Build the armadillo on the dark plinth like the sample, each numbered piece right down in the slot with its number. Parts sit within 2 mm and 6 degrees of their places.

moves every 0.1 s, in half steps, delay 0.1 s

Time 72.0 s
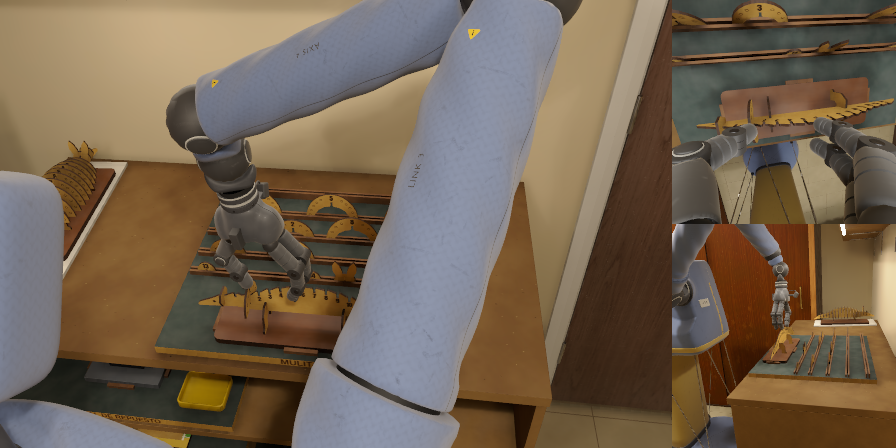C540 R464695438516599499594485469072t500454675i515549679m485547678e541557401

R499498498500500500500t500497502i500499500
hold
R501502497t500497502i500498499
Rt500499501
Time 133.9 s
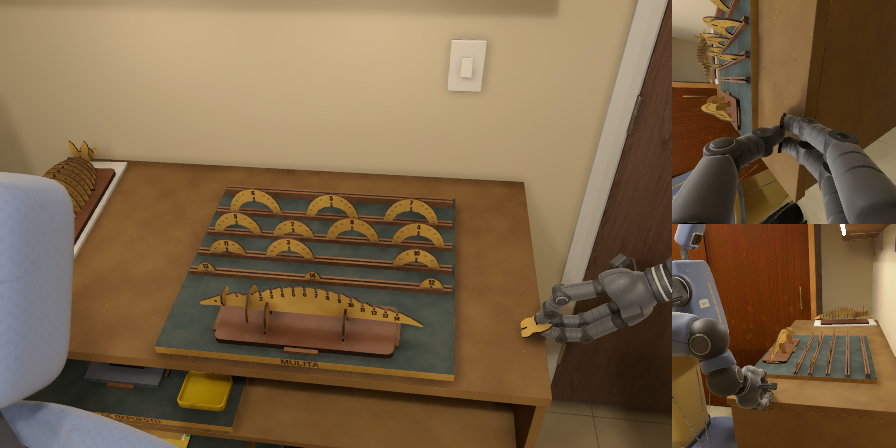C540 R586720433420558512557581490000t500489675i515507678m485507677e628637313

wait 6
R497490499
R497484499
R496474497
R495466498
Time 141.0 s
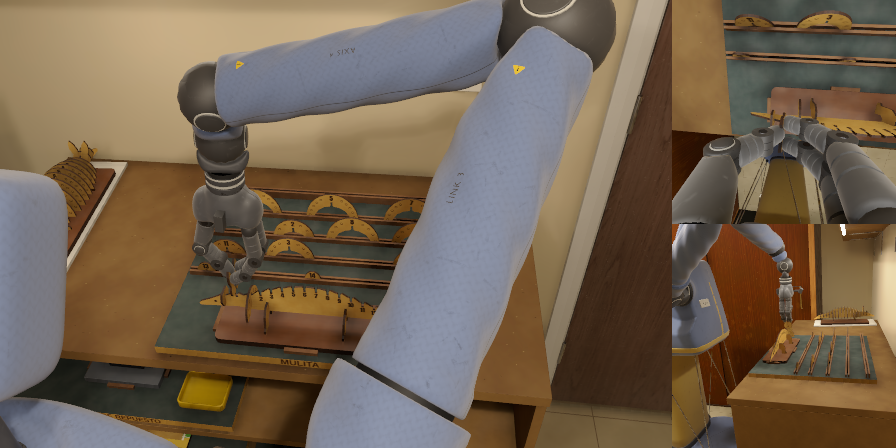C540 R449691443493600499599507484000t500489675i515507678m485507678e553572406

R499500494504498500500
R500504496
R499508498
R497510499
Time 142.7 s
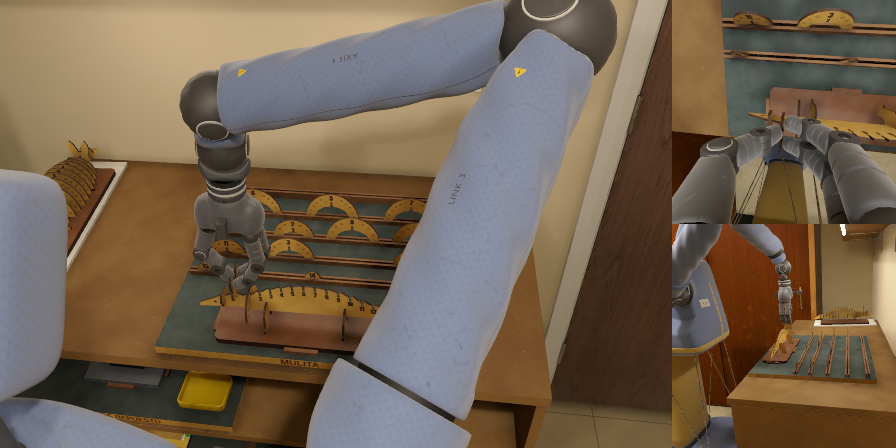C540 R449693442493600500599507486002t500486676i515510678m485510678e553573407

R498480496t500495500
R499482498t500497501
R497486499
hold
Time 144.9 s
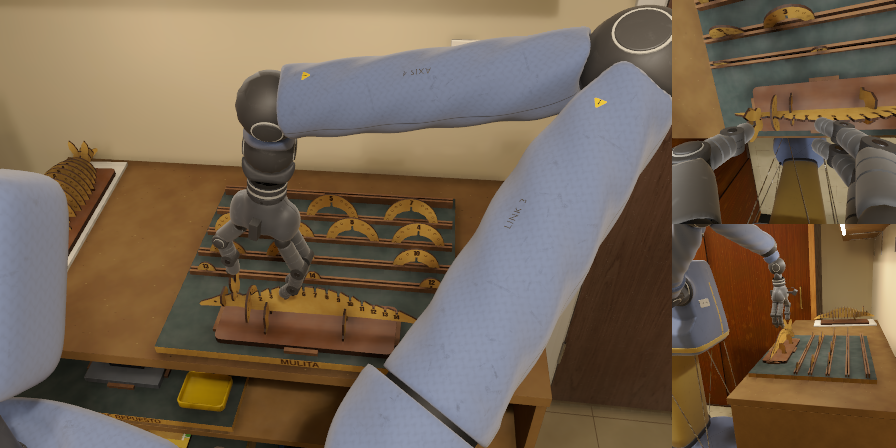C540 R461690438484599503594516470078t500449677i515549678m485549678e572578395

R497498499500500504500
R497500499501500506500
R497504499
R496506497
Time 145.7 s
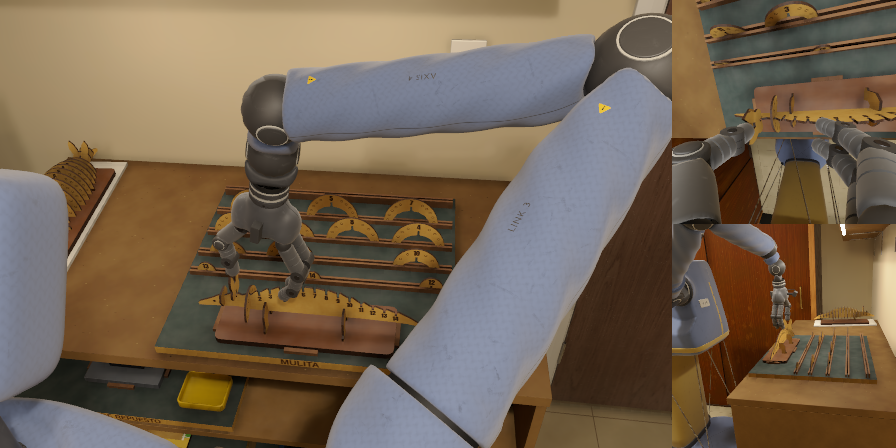C540 R460692438482598503594518470078t500449677i515550677m485549678e574580395

R497504499499500503500i500499501
hold
hold
Ri500499502
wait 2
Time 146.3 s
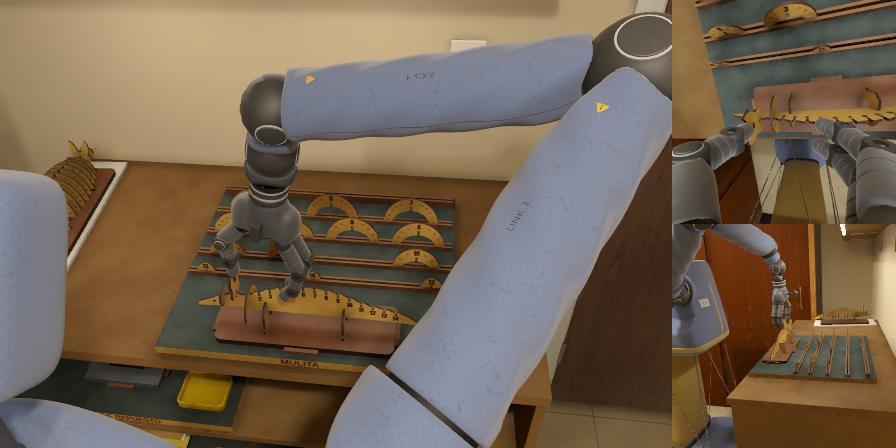C540 R461692438483598503594517470078t500449677i515550678m485549678e574580396

R495506498i500499501
R495508498500498500500
R495510498499498498500
R493512499498500496500
R492514497498500496500
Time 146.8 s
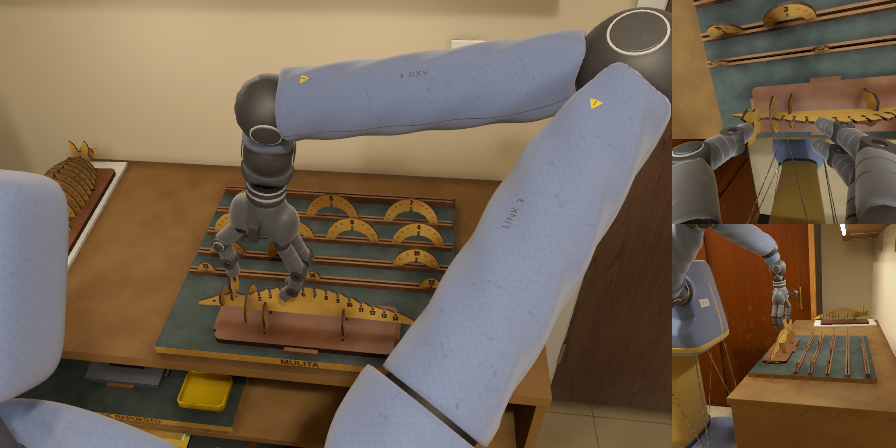C540 R460692438485599502594515471078t500449677i515550678m485549678e571578397

R492514497498500496500
R495516498498500496500
R495518498497500495500
R493518499496500493500i500499502
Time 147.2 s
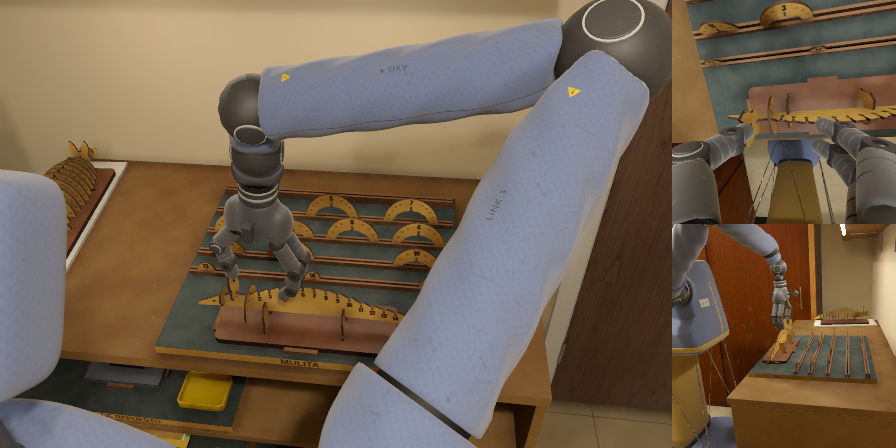C540 R460693438491600501595509470079t500448677i515550678m485549678e566576400

R493520499498500492500
R492520497497500490500t500501500e470496520
R494520496497500490500e467496519
R495520498497500490500e470500520
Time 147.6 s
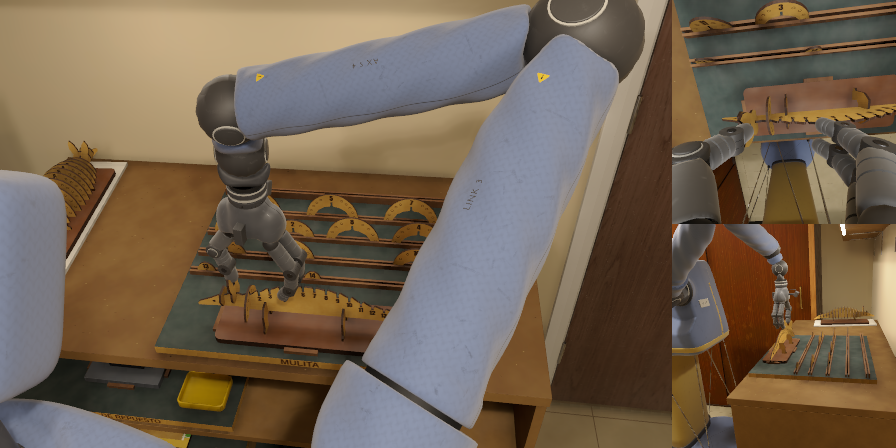C540 R459694438499600500595501470079t500448677i515550678m485549678e557572404

R495520498496500493500e472506521
R495522498496500493500e476506519
R496524497497498495500
R498526496498498496500i500497502
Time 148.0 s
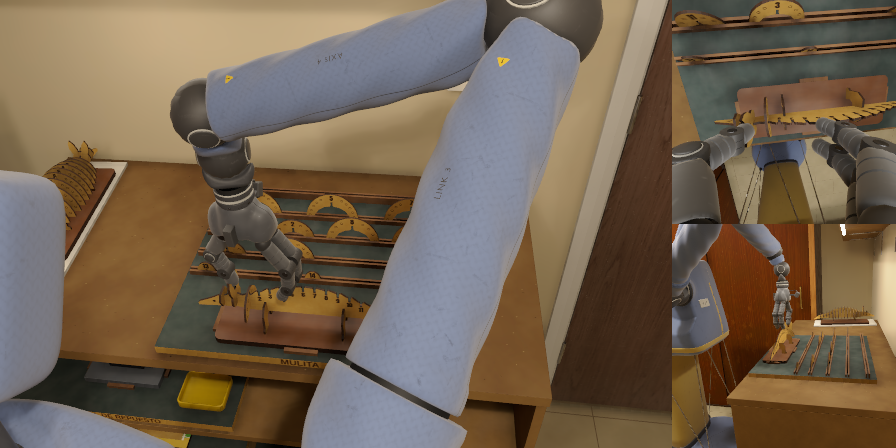C540 R459695439509600498595491470078t500450676i515551678m485549678e548569407

R500528496497500499500
R500530496i500496502
R500498500498500501500t500497501i500495501
Rt500496502i500495502
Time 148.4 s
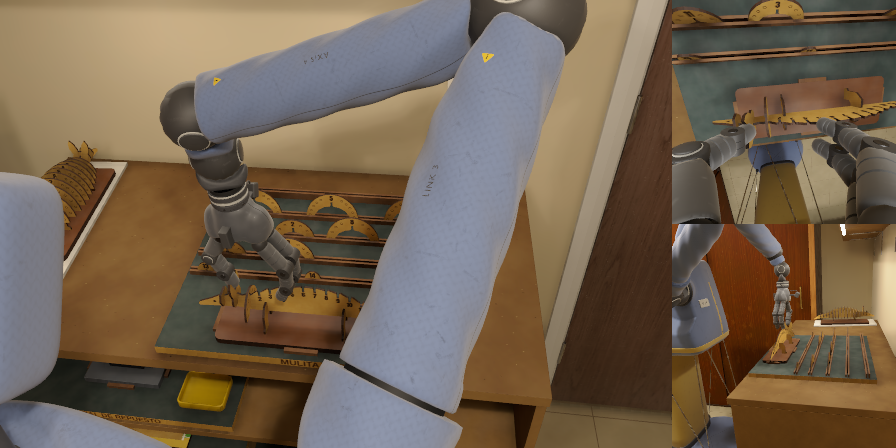C540 R459695439511599498595489471077t500452676i515552678m485549678e545568408

Rt500497501
Rt500498501i500498500
hold
hold
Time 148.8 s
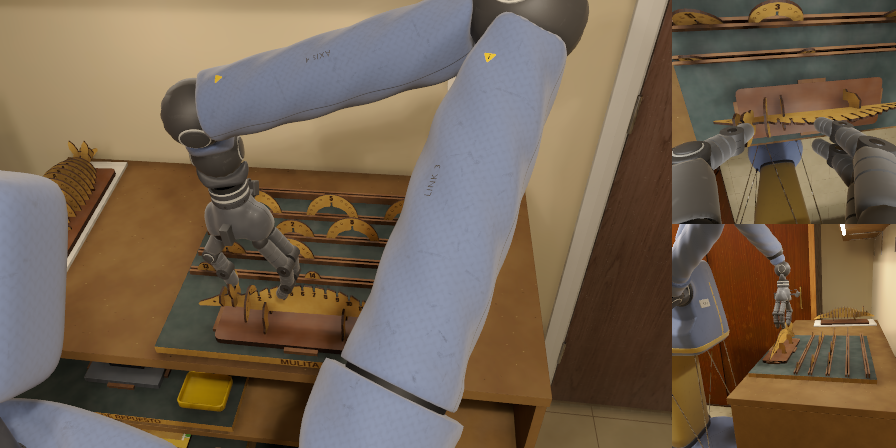C540 R459694439511599498595489471078t500449677i515549679m485549678e545568408

R498494496e502492495
R498486496t500499500e497480486
R498486496i500500499e499484489
Ri500501499e503496496
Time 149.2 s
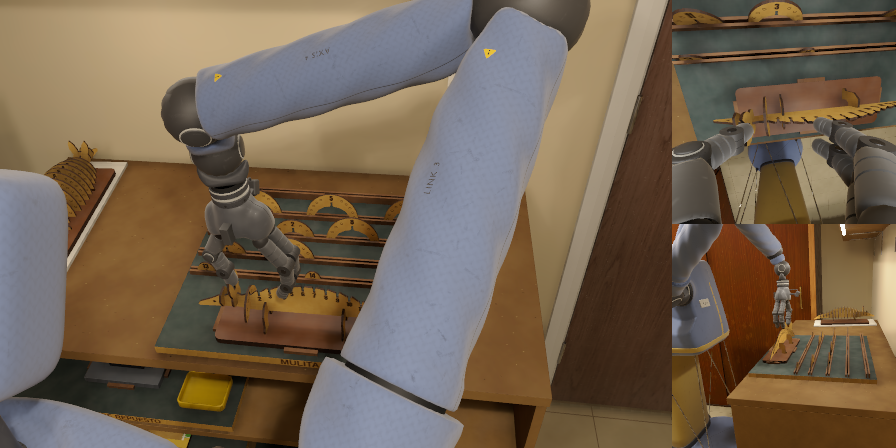C540 R459693439511599498595489471079t500448677i515548679m485549678e545566406

Rt500501499i500502499
hold
R498496501t500503499i500496500m500496500
R498486501500502500500t500511500i500488500m500488500
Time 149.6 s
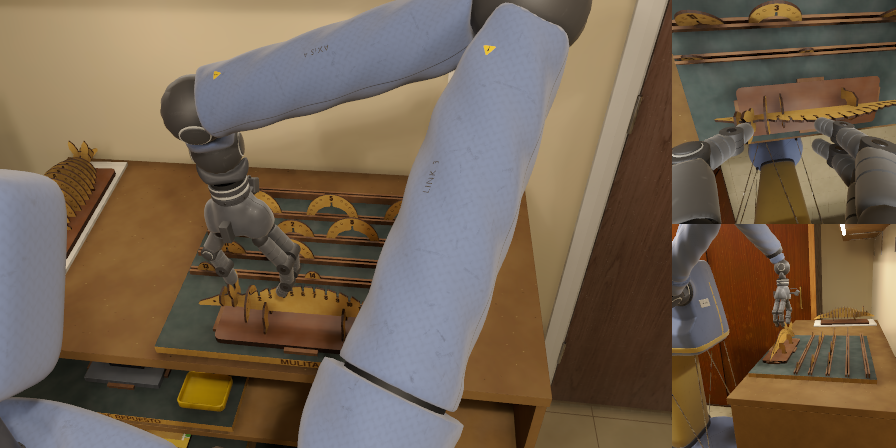C540 R459693439511599498595489471079t500448677i515549678m485549678e545565406

R498476505500506500500t500512500i500488500m500488500
R501472524500518500500t500512500i500488500m500488500
R505472547500532500500t500512500i500488500m500488500e498496496
R511480575500552500500t500512500i500488500m500488500e483482493
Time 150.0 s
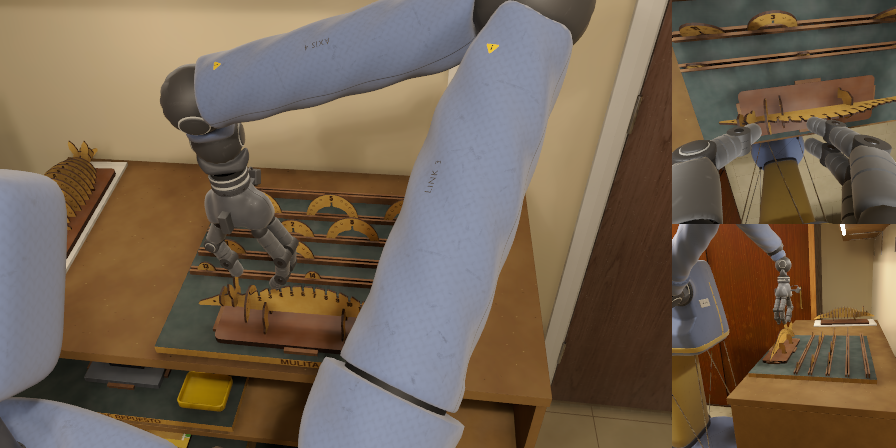C540 R459689441510599497593489465055t500460676i515537678m485538678e545563404

R514488596503566501500t500512500i500488500m500488500e480494505
R516500608503574501500t500512500i500488500m500488500e488522526
R521512613504578500500t500503499i500498499m500498499
R521524613504578500500t500512496i500491497m500491497
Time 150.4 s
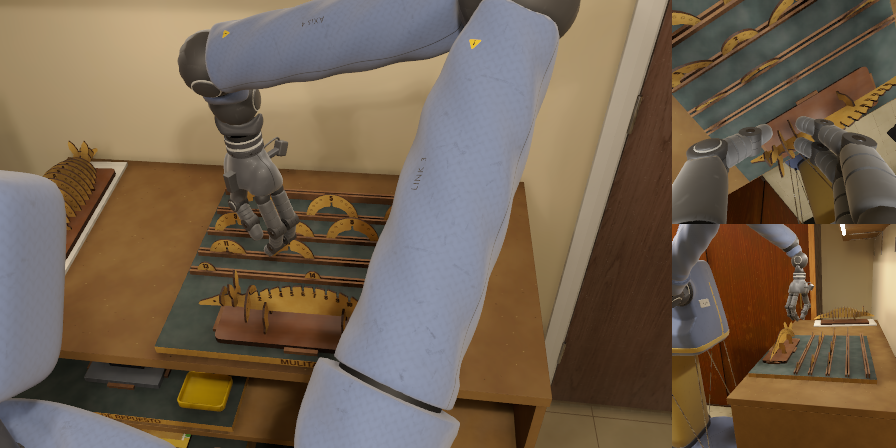C540 R462686461507599493568490427025t500475677i515523678m485523678e541563406

R519532609504578500500t500502500i500499500m500499500
R518540607504576500500t500510497i500492498m500492498
R514546600504570500500t500517493i500486495m500486495e485564546
R512552577504556500500t500498501i500501501m500502501
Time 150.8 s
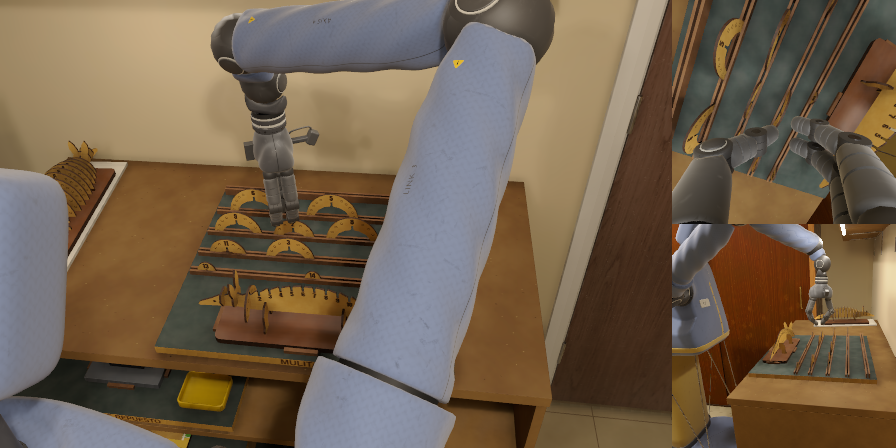C540 R467693485503600492516491402013t500482675i515518677m485518677e540576416

R509556554504540500500t500503500i500497500m500497500
R503558528504522498500t500490505i500507504m500507504
R498556510t500494503
R496540500
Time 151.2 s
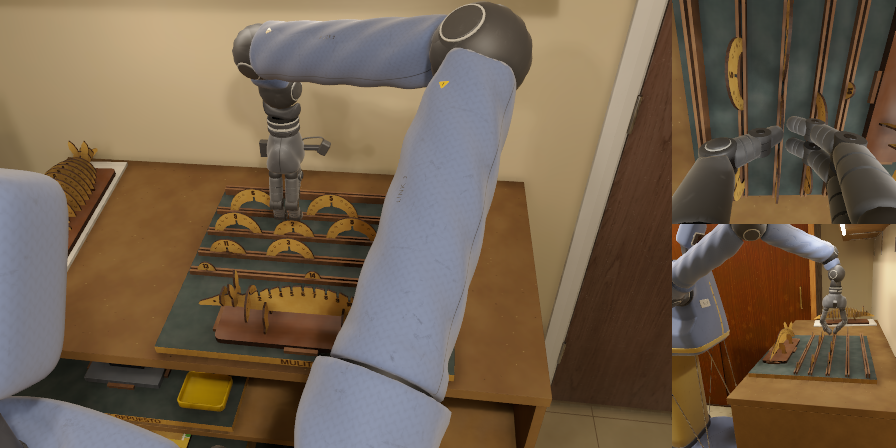C540 R470705498500600492485492401003t500487674i515513676m485514676e538587423

R496522497503500501500
Ri500501500
hold
R497498499
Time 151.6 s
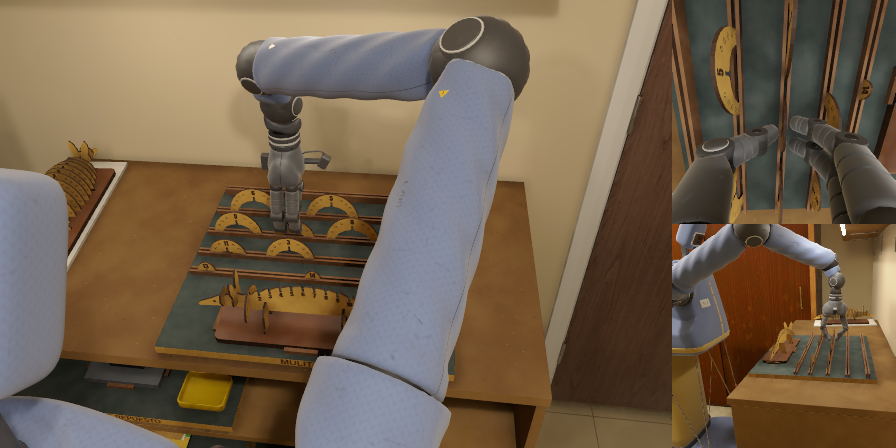C540 R470711498500600493484493401013t500481676i515517678m485517678e539591424

hold
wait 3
R500496496t500504500i500495500m500495500
hold
R500496496t500505500i500495500m500495500
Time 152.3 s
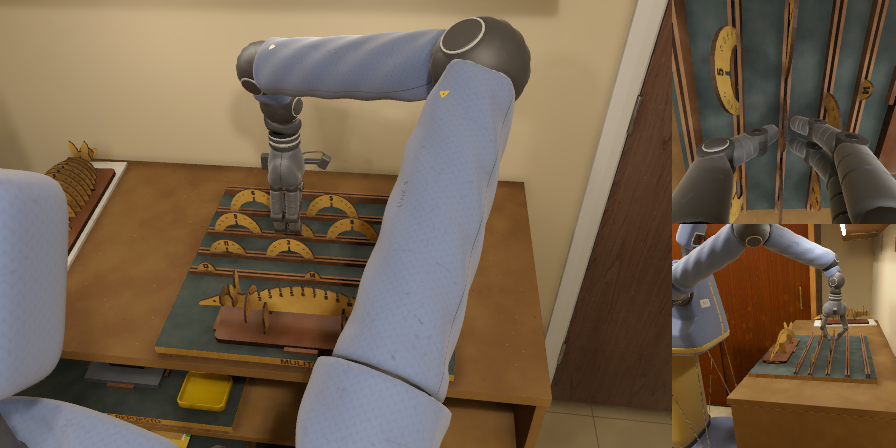C540 R470712498500600493484494401012t500482676i515516678m485517678e539591424

Rt500504500i500495500m500495500
Rt500504500i500495500m500495500
Rt500499500i500495500m500495500
Rt500510495i500493496m500493496
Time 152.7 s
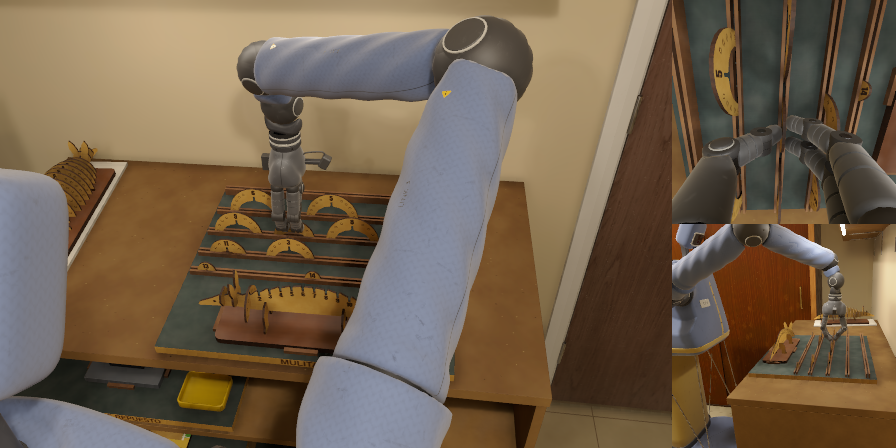C540 R470711498500600493484494401002t500487677i515511678m485511678e539591424

Rt500522489i500485492m500485492
R497492499t500530483i500480489m500480489
R497482499t500528484
R498472496i500479489m500479489
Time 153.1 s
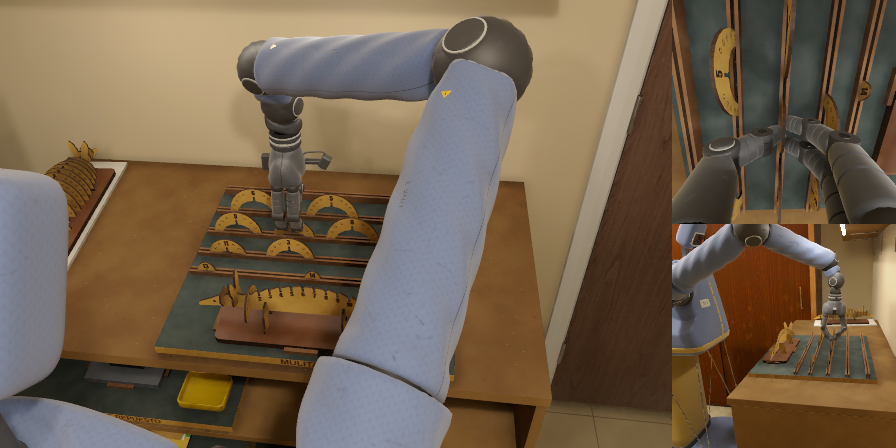C540 R470711498500600493484493401000t500489676i515509677m485509677e539591424

R497464495500498500500
R496458487500490500500e493474490
R493456472499480498500
R487454448499462498500
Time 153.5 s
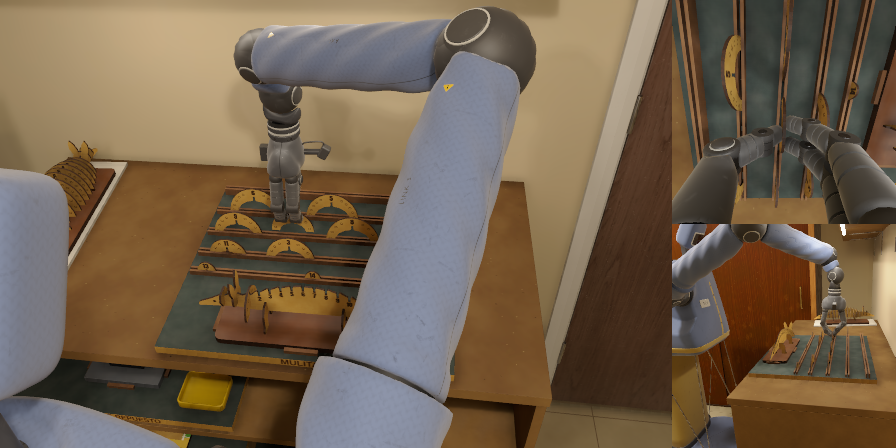C540 R470704497500600493488494401000t500489675i515509677m485509677e539586422

R482450428498444501500
R480452411498432501500
R478456403497426499500e507442461
R477460400497422499500e503442461
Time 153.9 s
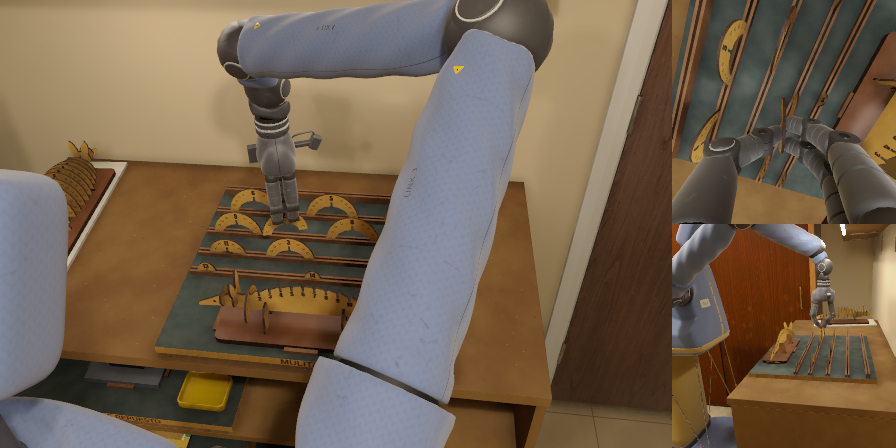C540 R467694483503600494525493404000t500489675i515509677m485509677e541575415

R474466399496420500500e505448462
R476474398496422500500e506458463
R477482400496422502500e507464465
R478494406496426502500e506472472
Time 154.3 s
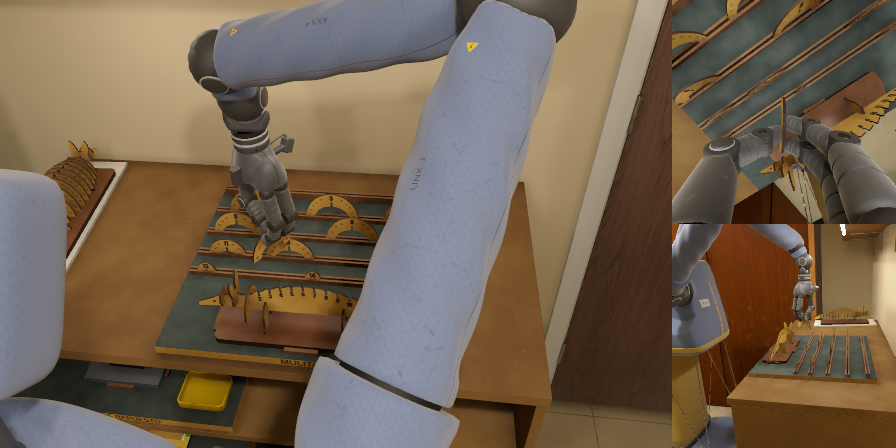C540 R462687461507600495575492434000t500489675i515509677m485509677e542563406

R480506416496434500500
R484516437496450500500
R489524456498466501500
R493524477498482501500
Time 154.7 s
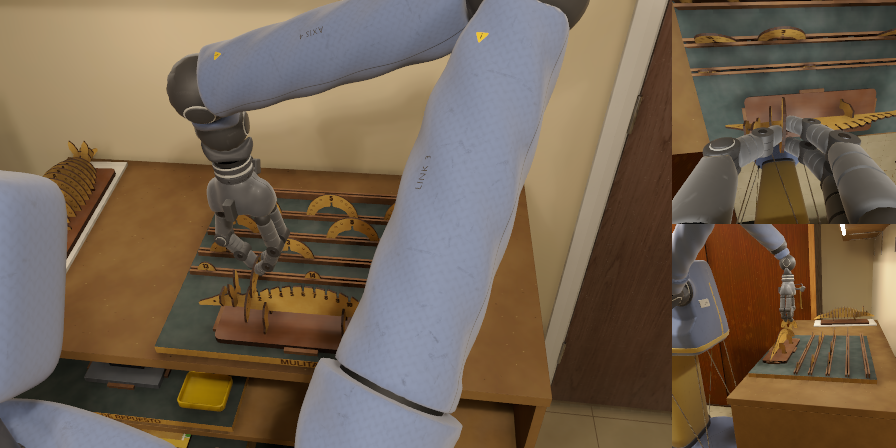C540 R459688444508600497597491476000t500489675i515509677m485509677e542558401

R496520488
R496510497
hold
hold
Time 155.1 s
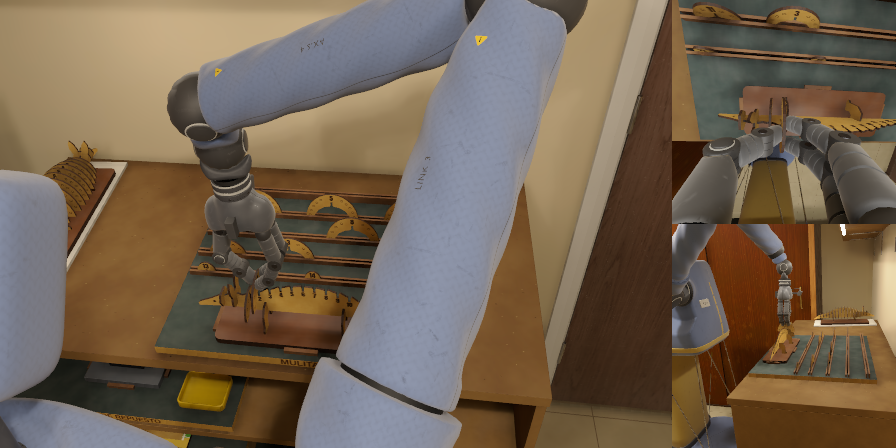C540 R458693441508600497598492484000t500489675i515509677m485509677e542560403

R498498496
hold
hold
hold
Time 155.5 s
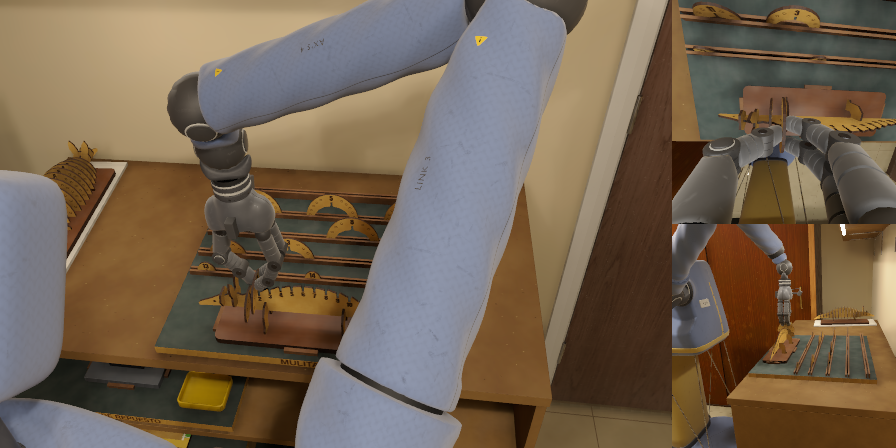C540 R458693441508600497598492484000t500489675i515509677m485509677e543560403

hold
R498496496502498499500
R498498496504498498500
R498502496504500496500
R496508497
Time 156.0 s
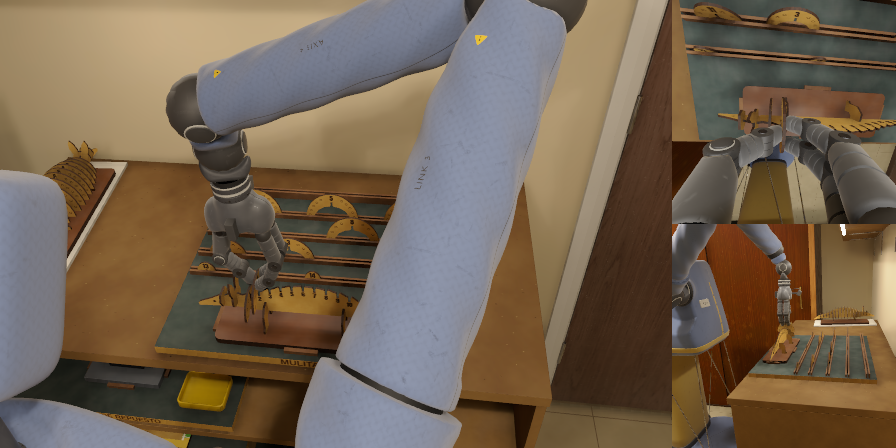C540 R458693441509600498598491485000t500489675i515509677m485509677e542560403

R496510497
R497510499
R499508498
R499506498
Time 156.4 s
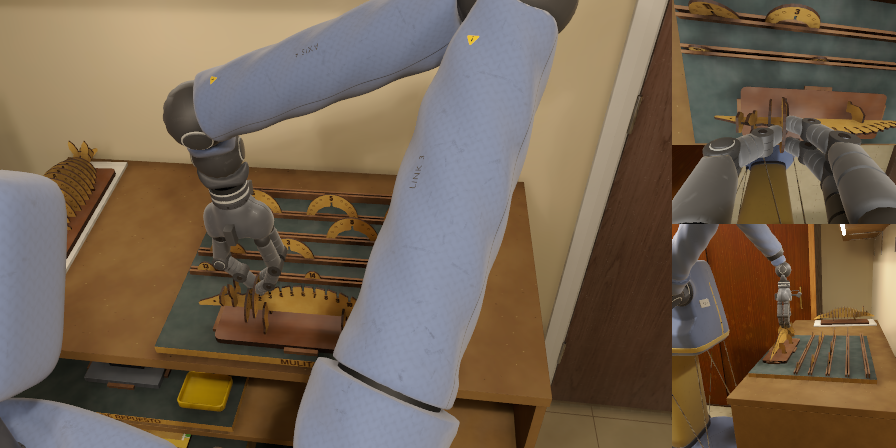C540 R458696441510599499598490484000t500489675i515509677m485509677e541560404

R496504497
hold
hold
hold
R499498498t500515493i500488495m500488495
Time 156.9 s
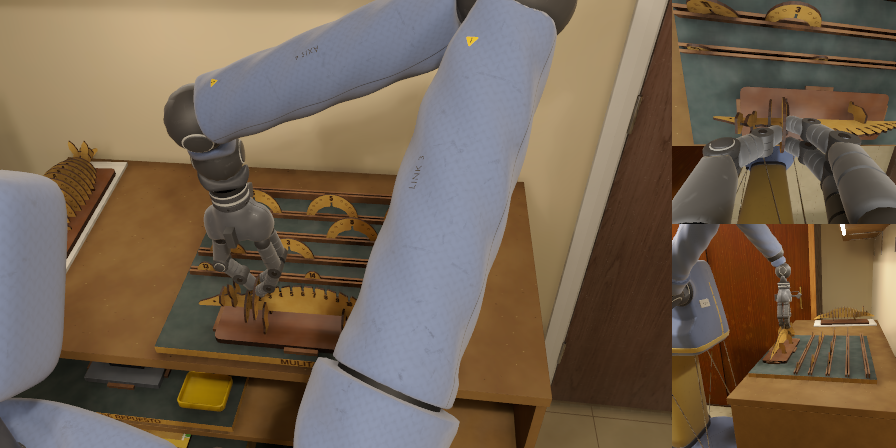C540 R458696441510599499598490484000t500489675i515509677m485509677e541561405

Rt500501500i500499500m500499500
Rt500499500i500501500m500501500
R497498499t500498500i500502500m500502500
R497492499t500497499i500503499m500503499e500494496
R496484497
R496472497
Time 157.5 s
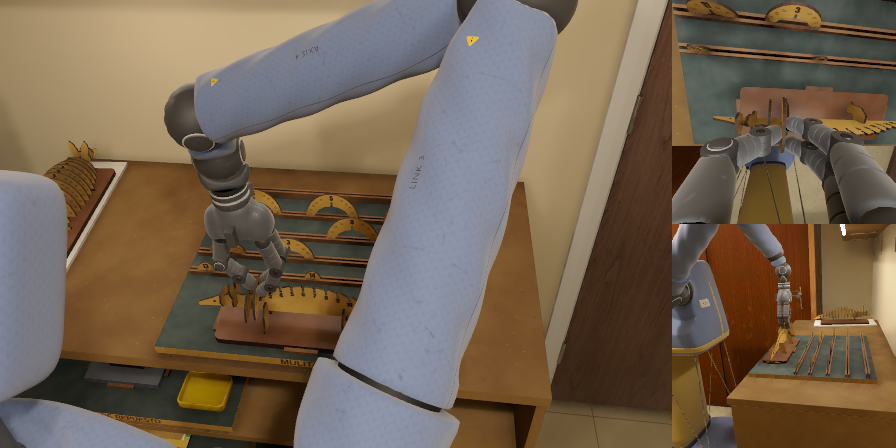C540 R458696441510600499598490484003t500486676i515512678m485512678e541560404

R499466498t500499501i500503501m500503501
R499470498t500499501
R497478499t500499501
R497488499
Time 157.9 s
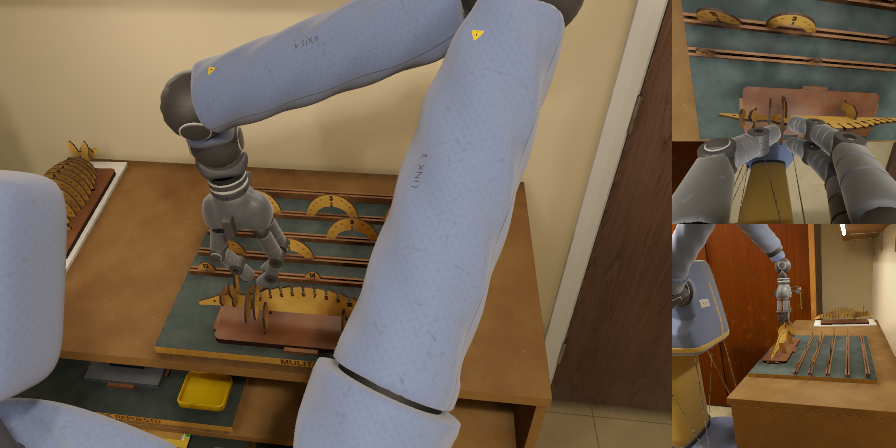C540 R458690440510600499598490484008t500484676i515515678m485515678e541557401

Rt500499500i500501500m500501500
hold
hold
R504498496502502504500t500491500i500509500m500509500
R516498492502506508500t500483500i500517500m500517500
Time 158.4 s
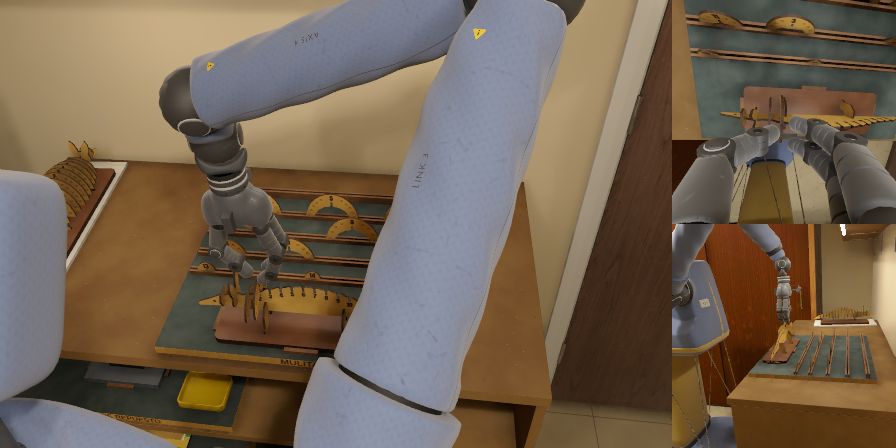C540 R458689441510600499598490484011t500483676i515516678m485516678e541557400

R532498488503512514500t500477500i500524500m500524500
R544500485503516519500t500475500i500525500m500525500
R546500484502516521500i500518500e610540452
R538500486501514520500t500491500
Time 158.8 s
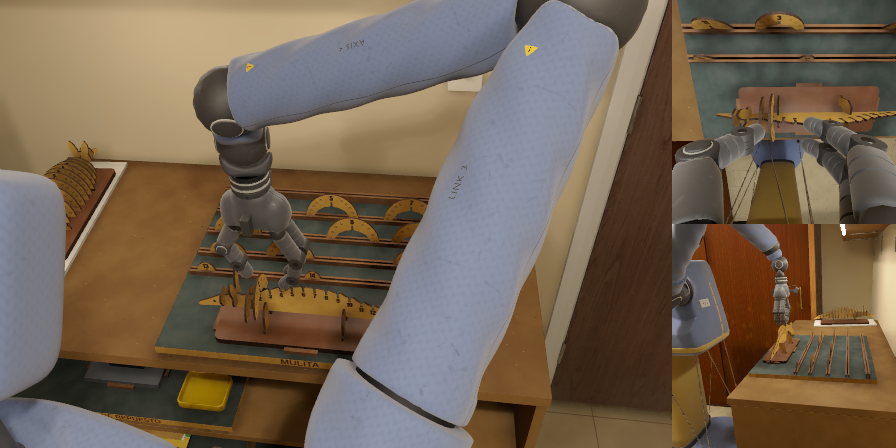C540 R465689439500600501597500476057t500459676i515539678m485539678e557562395

R520500490501510511500m500504500
R506502495500504504500
R497504499502500504500
R497508499503500505500
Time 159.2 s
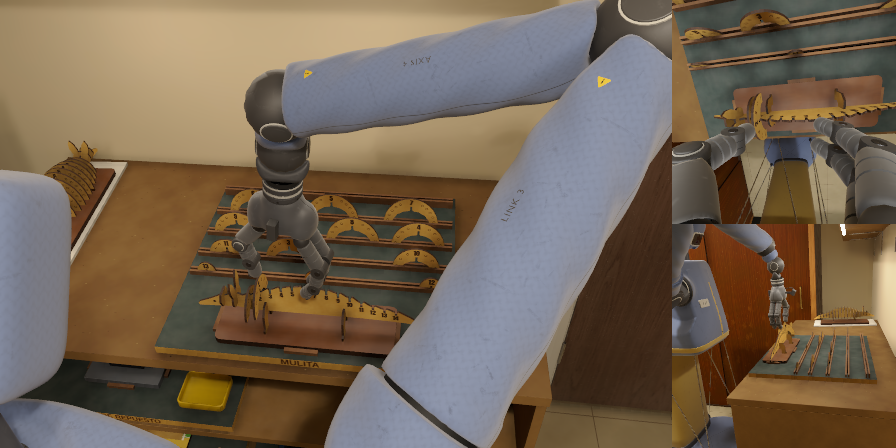C540 R470690437490600502595510469075t500450676i515548678m485548678e570567388

R499506498
R499504498500500500500
R497504499499500498500
R495504498499500498500
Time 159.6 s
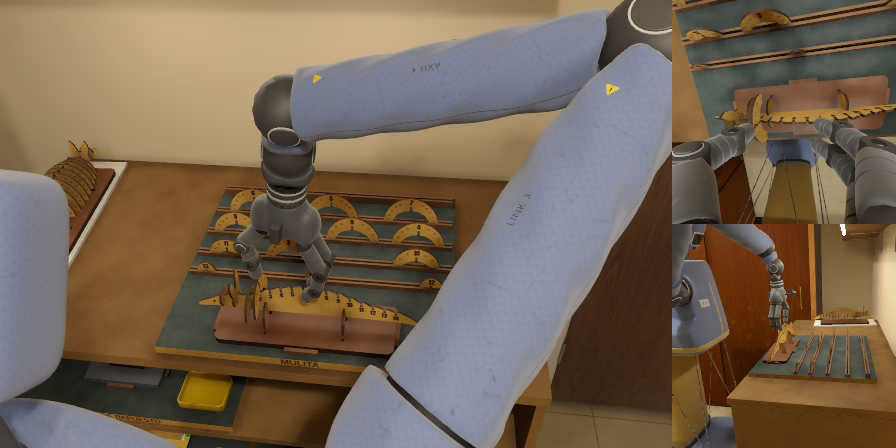C540 R470691437488599503594512469075t500450676i515548678m485548678e572569388

R496504497
Ri500501501
Ri500501501
hold
Ri500502501
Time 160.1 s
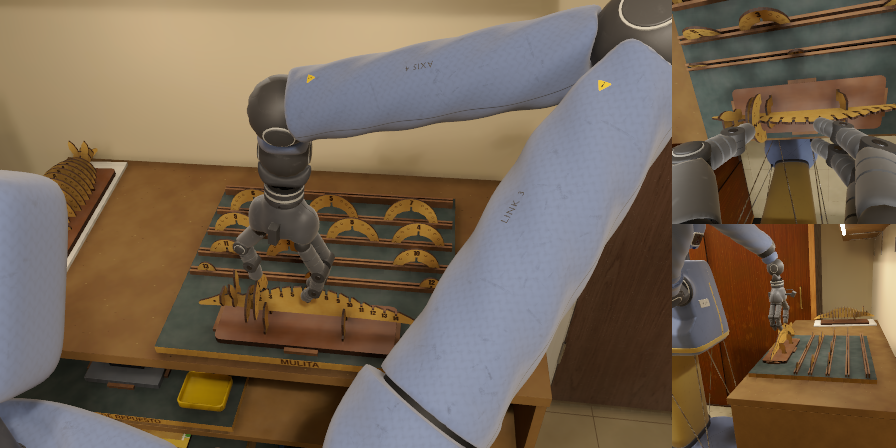C540 R470692437490599502595510469075t500450676i515547677m485548678e571568389

Ri500503502
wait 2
R497504499498500501500
R497504499499500498500i500503501
R497506499499500498500
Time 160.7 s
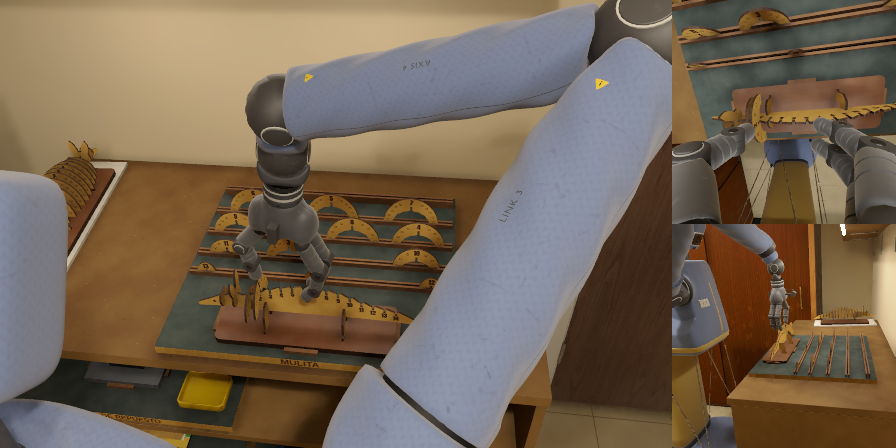C540 R470691437491600502595509469075t500450676i515548678m485548678e570568389

R496508497499500498500i500504501
R496510497498500496500
R498512496498500496500
R496514497498500496500
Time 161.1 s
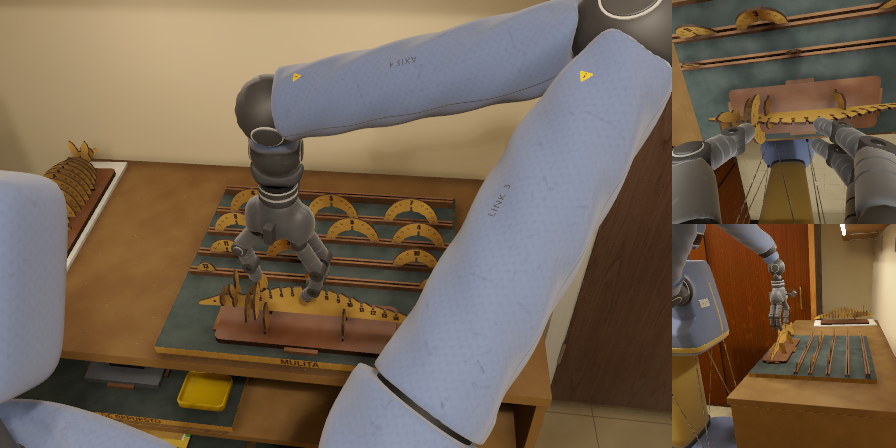C540 R470692437495600501595505469075t500450676i515548678m485548678e567566391

R496514497498500492500
R496516497497500490500i500505501
R496516497497500490500
R496518497496500488500
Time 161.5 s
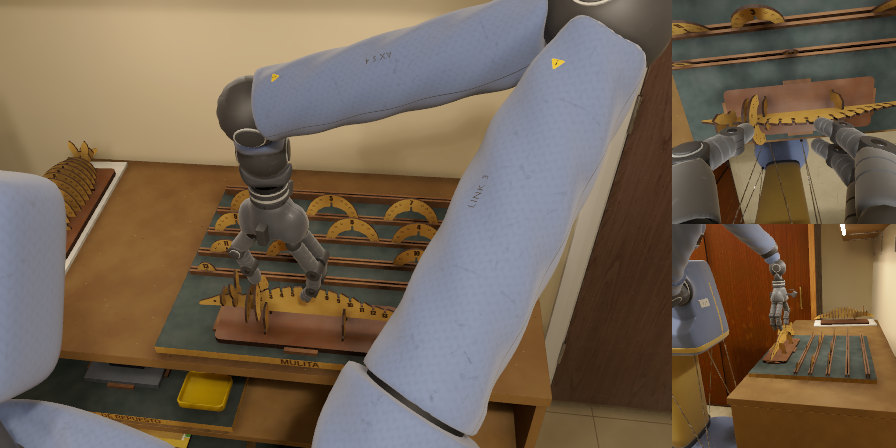C540 R469693437502600500595498469076t500449676i515549678m485548678e561564394

R498518496496500487500e456492524
R499520498496500487500t500500501e456492524
R497518499496500488500i500499500
R498516496497500490500
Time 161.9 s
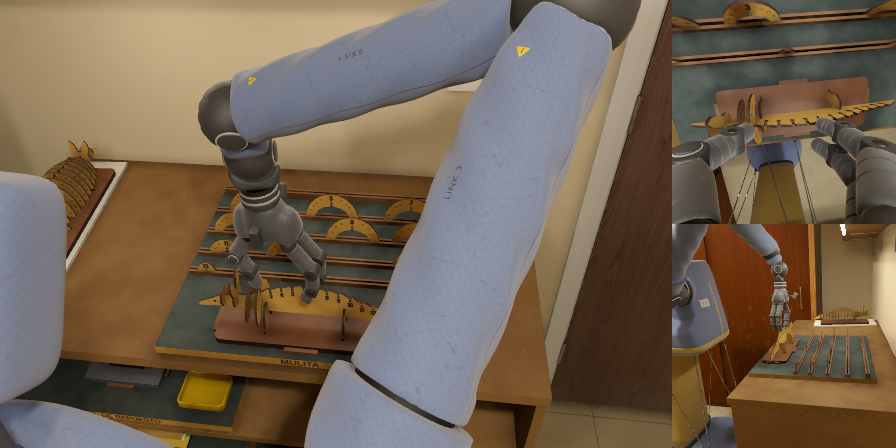C540 R469695437509600498595491469077t500450676i515551678m485548678e553561397

R500516496t500499501i500498500
R500516496498500496500i500497500
hold
R502516495498500496500i500496501
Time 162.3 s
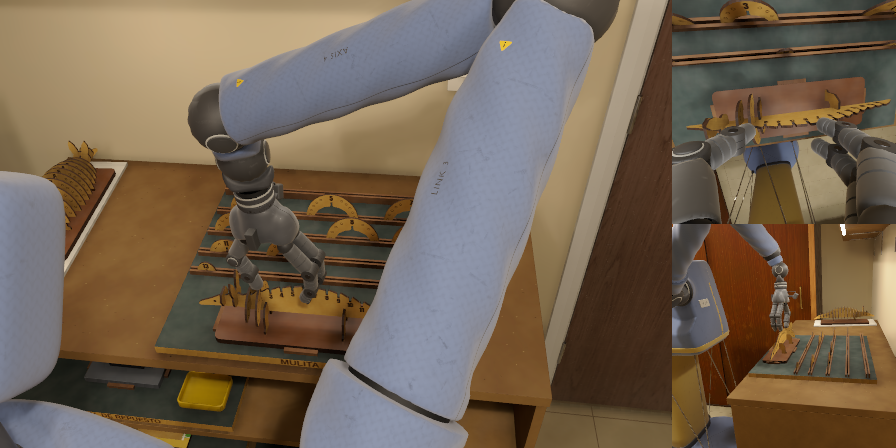C540 R469695437512599498594488469077t500451676i515552678m485548678e549560399

R502518495t500498502i500495501
hold
R500520496i500494501
Rt500498501
R497498499500500500500t500497501i500493501
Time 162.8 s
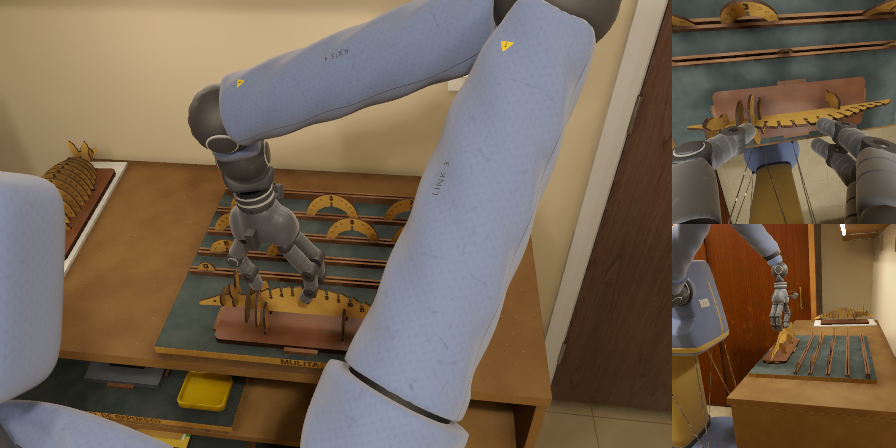C540 R469695437512599499594488469077t500451677i515552678m485548678e549560399

R499498498498500496500
Ri500494500
R496502496
hold
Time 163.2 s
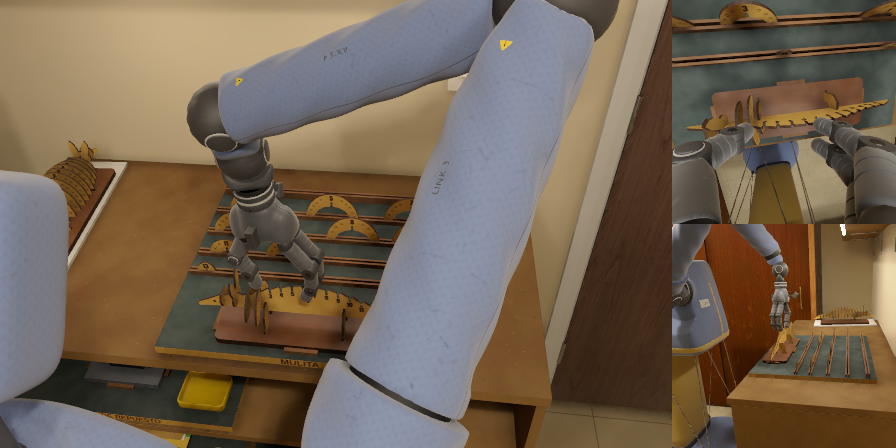C540 R469695437513599498594487469077t500448678i515548679m485548678e548560399

Rt500500499i500496499
R498502496t500501499
R497494495496498497500
R496484496
